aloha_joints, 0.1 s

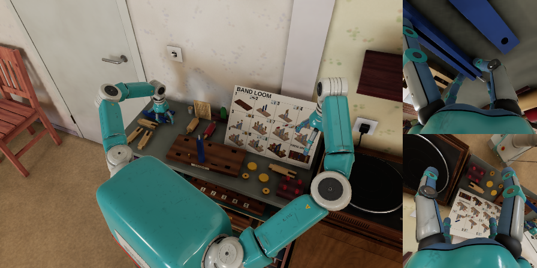R joints 118 53 -73 61 109 -115 -51, 524 -248 361, 0 0 -100, 1 100 0, 126, tips 0 -73 123, 72 0 123, 0 72 123, -72 0 123. L joints 94 85 -115 77 -67 64 14, 472 566 17, 0 2 -100, 98 21 0, 21, tips 0 17 124, 98 0 107, 0 -18 121, -62 0 123. Torso joints 326. Base. Camera -196 -473 1125, 46 52 -72, 68 -73 -8
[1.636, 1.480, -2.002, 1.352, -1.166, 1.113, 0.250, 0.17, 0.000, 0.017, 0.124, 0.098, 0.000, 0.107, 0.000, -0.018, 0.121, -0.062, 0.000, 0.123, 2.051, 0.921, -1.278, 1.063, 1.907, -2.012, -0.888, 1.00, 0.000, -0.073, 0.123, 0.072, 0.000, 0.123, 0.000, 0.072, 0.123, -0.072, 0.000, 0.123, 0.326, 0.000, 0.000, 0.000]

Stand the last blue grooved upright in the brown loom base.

[1.654, 1.493, -1.997, 1.354, -1.169, 1.137, 0.246, 0.05, 0.000, 0.013, 0.123, 0.099, 0.000, 0.106, 0.000, -0.016, 0.120, -0.063, 0.000, 0.123, 2.051, 0.923, -1.278, 1.064, 1.908, -2.012, -0.888, 1.00, 0.000, -0.073, 0.123, 0.072, 0.000, 0.123, 0.000, 0.072, 0.123, -0.072, 0.000, 0.123, 0.326, 0.000, 0.000, 0.001]
